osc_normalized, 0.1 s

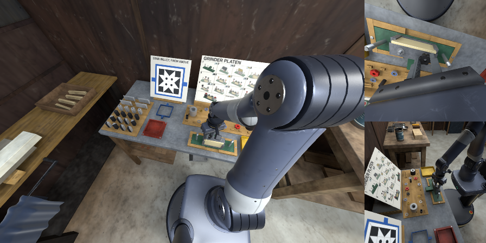R 378 95 95, 0 0 -100, -52 86 0, 26. Base. Camera 12 170 703, 57 13 -81, 22 -97 0

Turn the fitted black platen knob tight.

[0.000, 0.000, 0.000, 0.000, 0.000, 0.000, 0.66, 0.000, 0.000, 0.000]
